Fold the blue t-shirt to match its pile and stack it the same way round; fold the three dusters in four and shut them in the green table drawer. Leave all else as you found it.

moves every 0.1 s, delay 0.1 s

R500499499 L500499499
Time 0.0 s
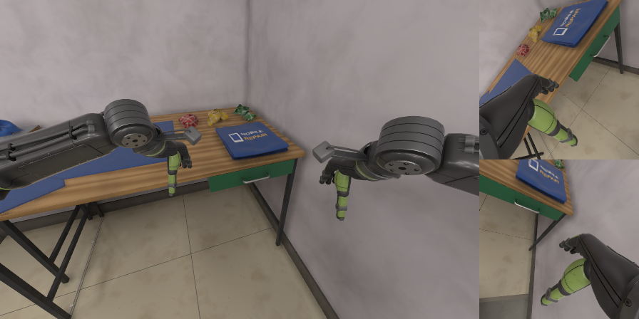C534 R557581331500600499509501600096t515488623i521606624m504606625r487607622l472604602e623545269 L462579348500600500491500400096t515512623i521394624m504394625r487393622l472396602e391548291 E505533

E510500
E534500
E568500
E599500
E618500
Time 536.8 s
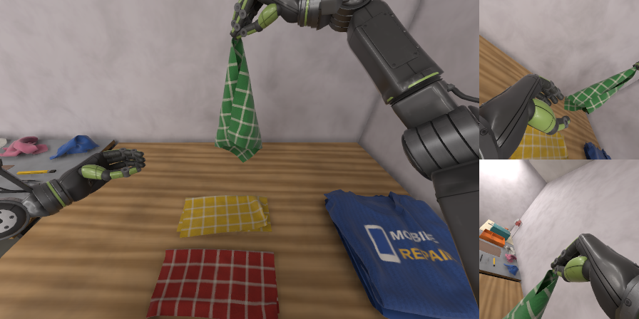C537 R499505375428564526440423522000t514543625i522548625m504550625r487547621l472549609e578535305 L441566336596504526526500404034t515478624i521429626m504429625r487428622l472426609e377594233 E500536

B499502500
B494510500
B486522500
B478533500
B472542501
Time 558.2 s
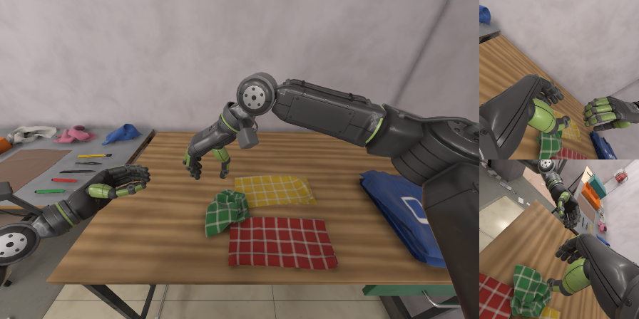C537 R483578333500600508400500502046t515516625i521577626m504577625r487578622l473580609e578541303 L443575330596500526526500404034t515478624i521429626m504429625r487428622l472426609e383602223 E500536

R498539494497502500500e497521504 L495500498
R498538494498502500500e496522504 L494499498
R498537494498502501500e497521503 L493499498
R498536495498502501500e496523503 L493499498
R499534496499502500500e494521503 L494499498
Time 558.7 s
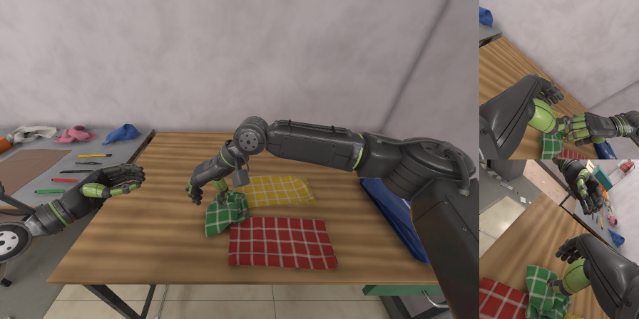C537 R481598330500600502400500506046t515516625i521577626m504577625r487578622l473580609e578550304 L439575330596500527527500404034t515478624i521429626m504429625r487428622l472426609e383603223 E500536

R500532497499502500500 L495499498
R501529497499502500500 L496500498
R501525498
R501524498 L500500498
R500522499 L500500498
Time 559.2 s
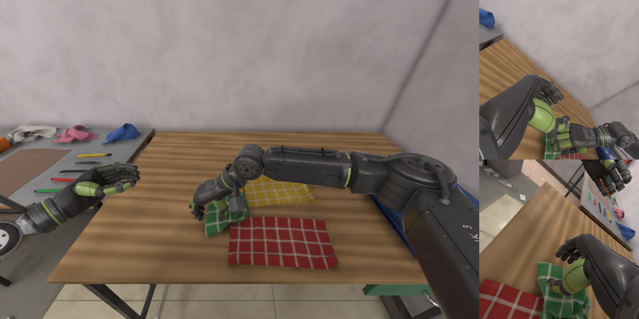C537 R481614329500600500400500509046t515516625i521577626m504577625r487578622l473580609e578558305 L437574330596500526526500404034t515478624i521429626m504429625r487428622l472426609e384604223 E500536

R500519499500500500500
R501517498 L500500497
R501512498
R501508498
hold
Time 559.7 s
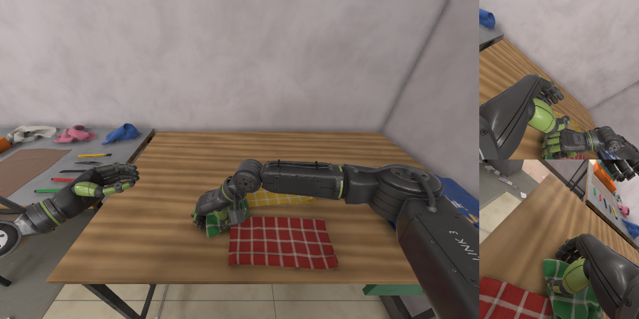C537 R481624329500600500400500509046t515516625i521577626m504577625r487578622l473580609e577563305 L436574330596500527527500404034t515478624i521429626m504429625r487428622l472426609e384604222 E500536

hold
hold
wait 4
R501501498
R501504498
R501507498
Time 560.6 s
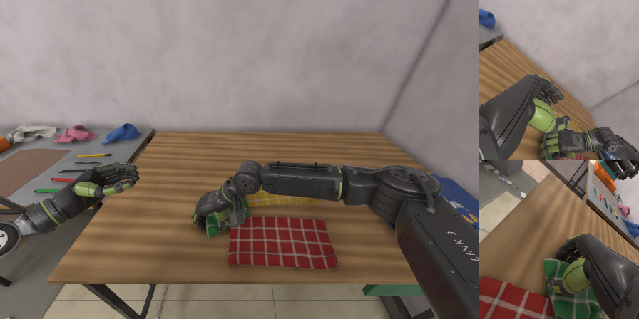C537 R480625329500600500400500509046t515516625i521577626m504577625r487578622l473580609e577564305 L436574330596500526526500404034t515478624i521429626m504429625r487428622l472426609e384604222 E500536

R501506499
R501504498
R501504498
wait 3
R501503498t499501500
hold
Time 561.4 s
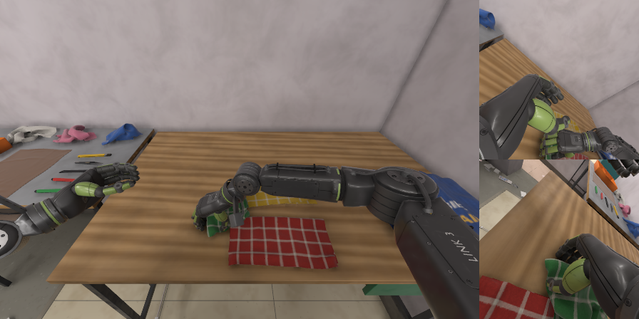C537 R480626330501600500400500509047t515516624i521577626m504577625r487578622l473580609e577565305 L436574330596500526526500404034t515478624i521429626m504429625r487428622l472426609e384604223 E500536

hold
Rt500505500i500495500m500495500r500494500l500494500
hold
Ri500494500m500495500r500494500l500495500
Rt500505500i500494500m500495500r500494500l500495500
Rt500505500i500494500m500495500r500494500l500495500
Rt500505500i500494500m500495500r500494500l500495500
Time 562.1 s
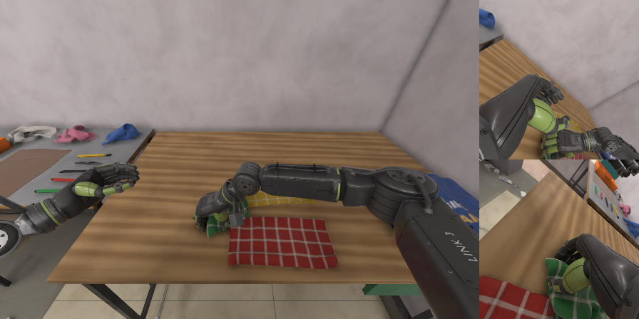C537 R480626330500600500400500509038t515518625i521570626m504571625r487570622l472573609e576565305 L436574330596500526526500404034t515478624i521429626m504429625r487428622l472426609e384604223 E500536

R501502498t500506500i500494500m500495500r500494500l500495500
Rt500506500i500494500m500495500r500494500l500495500
Rt500507500i500494500m500495500r500494499l500495500
R501503497t500507500i500494500m500495500r501493499l500495500
Rt500508500i500494500m500495500r501494500l500495500
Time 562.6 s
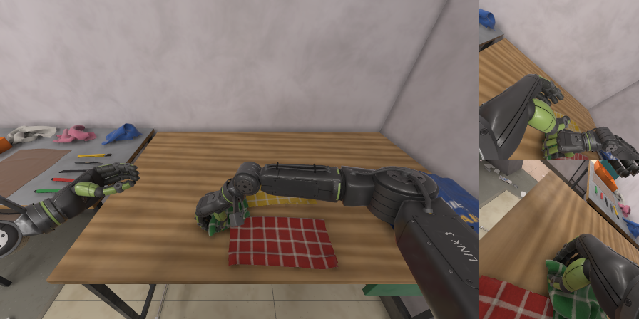C537 R480626330500600500400500509024t515523625i521561626m504563625r487561622l472564609e577565305 L436574330596500526526500404034t515478624i521429626m504429625r487428622l472426609e384604223 E500536

Rt500508500i500493500m500495500r500495500l500495500
R501503498t501508500i500493500m500495500r500495500l500495500
Rt501509499i500493499m500495500r500495500l500495500
Rt501509499i500493498m500495500r500495500l500495500
R501502497t500508499m500494500r500495500l500495500
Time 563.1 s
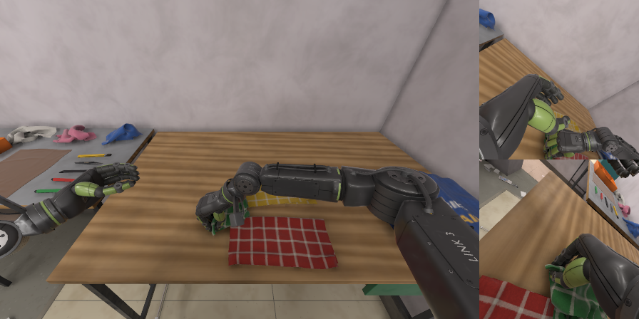C537 R480626330500600500400500509006t515532625i521551626m504555626r488552622l472557609e577565305 L436574330596500526526500404034t515478624i521429626m504429625r487428622l472426609e384604223 E500536

Rt500503499m500494500l501495500
R501503498t501506498i500497499m500499499l501496500
Rt503523492i499488495m500496497
Rt505537483i498481491m500492495
Rt507544476i496476488m501489494l500499500
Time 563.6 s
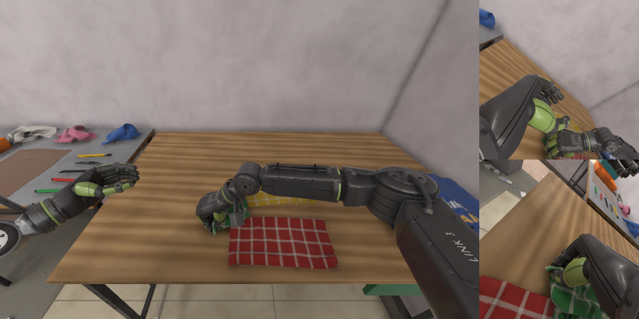C537 R480626330500600500400500509000t514535625i522549625m504550625r488548622l473550609e577565305 L436574330596500526526500404034t515478624i521429626m504429625r487428622l472426609e384604223 E500536

hold
Rt507542476i497475487
hold
R501503498
hold
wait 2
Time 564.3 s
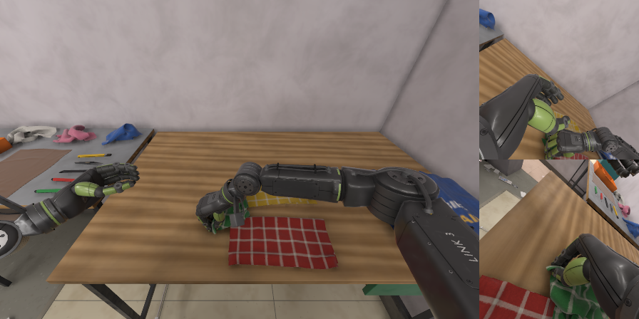C537 R480626330500600500400500509000t514537624i521551626m505550625r488548622l473549609e577565305 L436574330596500526526500404034t515478624i521429626m504429625r487428622l472426609e384604223 E500536

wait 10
R501498498
R500493498
R500486499
R500481500 L501500498
R500479501
R500479502
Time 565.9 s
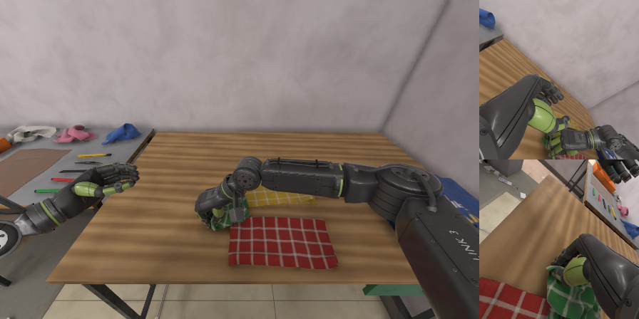C537 R480621330500600500400500509000t514537624i521551626m505550625r488548622l473549609e577562305 L436574330596500526526500404034t515478624i521429626m504429625r487428622l472426609e384604222 E500536

R500479503499500500500
R500479504e493491502
R499479503
R500480504
R500485503
